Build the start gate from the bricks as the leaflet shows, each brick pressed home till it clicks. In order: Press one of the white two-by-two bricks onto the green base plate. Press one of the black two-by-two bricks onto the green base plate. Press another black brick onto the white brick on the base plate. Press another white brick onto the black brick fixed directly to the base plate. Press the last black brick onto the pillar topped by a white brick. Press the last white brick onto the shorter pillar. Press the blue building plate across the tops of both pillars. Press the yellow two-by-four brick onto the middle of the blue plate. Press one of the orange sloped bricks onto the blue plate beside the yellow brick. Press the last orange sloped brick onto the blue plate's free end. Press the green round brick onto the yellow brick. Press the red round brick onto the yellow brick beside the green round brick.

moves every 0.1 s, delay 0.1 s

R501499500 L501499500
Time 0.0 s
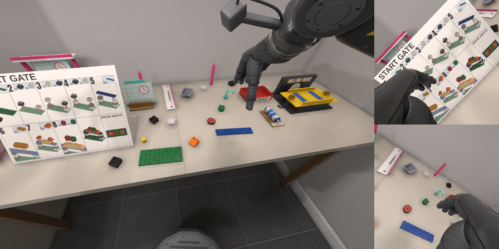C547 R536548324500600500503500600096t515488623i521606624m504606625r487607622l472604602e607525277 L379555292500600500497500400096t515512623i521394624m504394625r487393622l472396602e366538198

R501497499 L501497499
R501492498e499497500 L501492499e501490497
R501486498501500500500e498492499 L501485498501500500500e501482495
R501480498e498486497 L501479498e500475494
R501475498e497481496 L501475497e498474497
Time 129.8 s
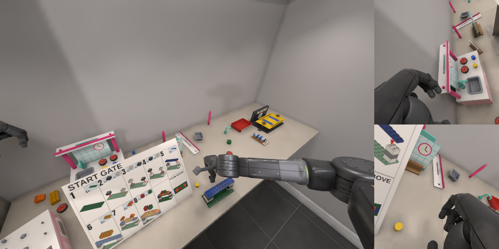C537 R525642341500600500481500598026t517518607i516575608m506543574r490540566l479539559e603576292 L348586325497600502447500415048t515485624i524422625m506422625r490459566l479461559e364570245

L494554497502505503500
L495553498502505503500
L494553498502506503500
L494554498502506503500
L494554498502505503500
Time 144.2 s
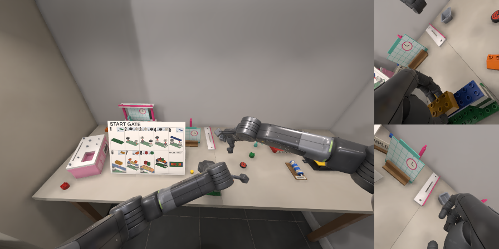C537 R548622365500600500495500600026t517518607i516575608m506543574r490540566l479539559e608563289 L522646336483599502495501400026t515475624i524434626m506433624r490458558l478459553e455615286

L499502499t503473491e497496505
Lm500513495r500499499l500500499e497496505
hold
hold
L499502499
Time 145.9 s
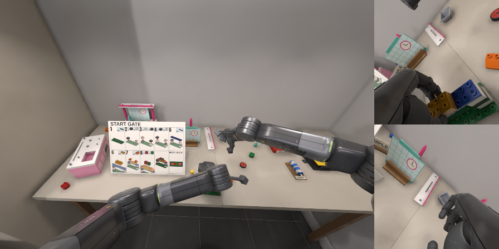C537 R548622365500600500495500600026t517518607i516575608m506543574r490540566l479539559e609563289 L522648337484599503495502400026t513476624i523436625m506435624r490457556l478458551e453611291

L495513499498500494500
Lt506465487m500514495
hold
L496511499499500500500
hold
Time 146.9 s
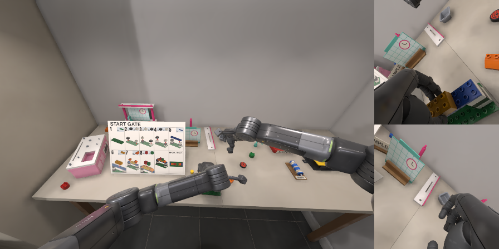C537 R548622365500600500495500600026t517518607i516575608m506543574r490540566l479539559e608563289 L522649337484599502495501400027t513477624i524435625m506434624r490457556l478458551e451612291

L499499498t500501500i500498500m500499500
Lt500502500i500498500m500498500
Lt500506500i500493500m500493500r500501502l500501501
Lt501507500i500490500m500489501r500500504l501503503
Li500491500m500492501r500501504l501502505
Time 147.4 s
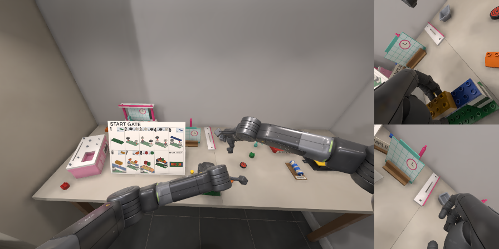C537 R548622365500600500495500600026t517518607i516575608m506543574r490540566l479539559e609563289 L522649336483599502495501400039t513482624i524429625m506428624r490458557l478459552e451611292

Lt501502500r500501503l501501503
L499493499t501500500r500503504l500500502
L499479499r500502504l500500502
L495464500499500500500r500501504e497481517
L482457503499499500500l501500502e485476521
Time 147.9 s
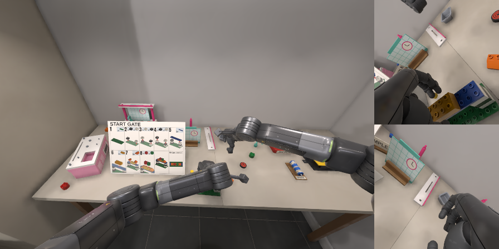C537 R548622365500600500495500600026t517518607i516575608m506543574r490540566l479539559e608563289 L522644336483599502495501400048t515485624i524422625m506422625r490460564l478461557e452610292

L468456506500498499500e474479518
L456459508500497498500l500500502e466486511
L451463509500497498500e459481512
L449466510500497499500l500500501e453470516
L450467509499497499500e453468513
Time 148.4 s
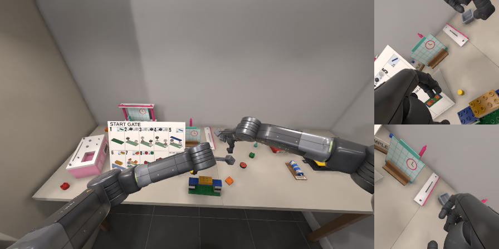C537 R548622365500600500495500600026t517518607i516575608m506543574r490540566l479539559e609563289 L504624340486599501499501400048t515485624i524422625m506422625r490460566l478461559e438600300

L450467509499497499500e456475505
L450467509e459481498
L449467510500498499500e460483494
L449468509500497499500e463483493
L449467510500497499500e461480492
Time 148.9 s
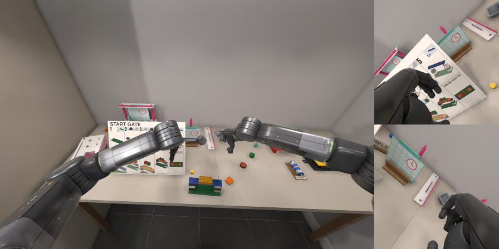C537 R548622365500600500495500600026t517518607i516575608m506543574r490540566l479539559e609563289 L480609345487599500503500400048t515485624i524422625m506422625r490460566l479461559e416589302

L450468509500497499500e459472491
L450467510500497499500e459471488
L450467509500497499500
L452468509500498499500
L454470508500498498500
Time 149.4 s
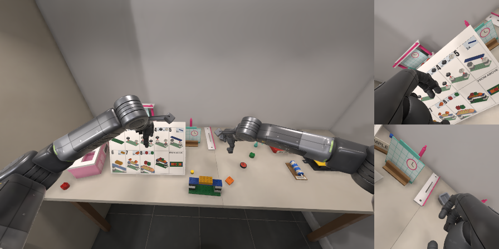C537 R548622365500600500495500600026t517518607i516575608m506543574r490540566l479539559e609563289 L456593350489599499508500400048t515485624i524422625m506422625r490460566l479461559e398576297

L461474507500497498500
L471481505
L485489502
L495496500
hold
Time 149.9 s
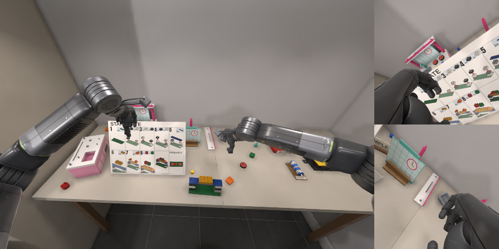C537 R548622365500600500495500600026t517518607i516575608m506543574r490540566l479539559e609563289 L442584353492600499510500401048t515485624i524422625m506422625r490460566l479461559e389571291

hold
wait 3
L502499498
hold
hold
hold
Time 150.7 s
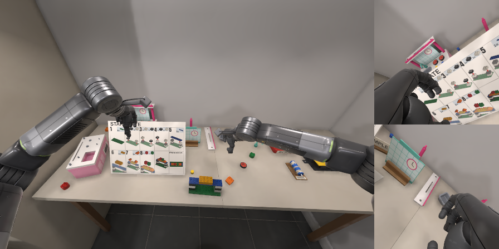C537 R548622365500600500495500600026t517518607i516575608m506543574r490540566l479539559e609563289 L442584353491600499511500401048t515485624i524422625m506422625r490460566l479461559e389571291

B501502499
B504507497
B509515492
B516525486
B522534481
B527542478
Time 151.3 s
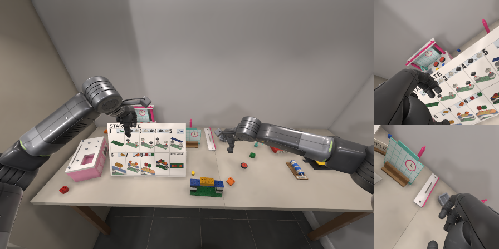C537 R547622366500600500495500600026t517518607i516575608m506543574r490540566l479539559e607563290 L441583353491600499510500401048t515485624i524422625m506422625r490460566l479461559e387571292

B530548475
B534553471
B537557468
B537557469
B537557469
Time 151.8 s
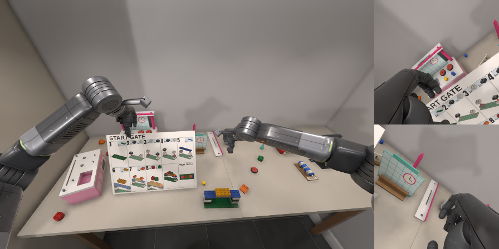C537 R548622365500600500495500600026t517518607i516575608m506543574r490540566l479539559e609563289 L442584353491600499511500401048t515485624i524422625m506422625r490460566l479461559e389571292

L500499499 B535555470
B533551472
B529546475
B525540478
B520532483
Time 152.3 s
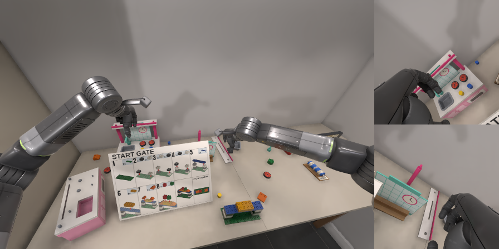C537 R549622365501600500495500600026t517518607i516575608m506543574r490540566l479539559e610563288 L442584353492600499511500401048t515485624i524422625m506422625r490460566l479461559e390571291

B515522488
B508512493
hold
hold
hold
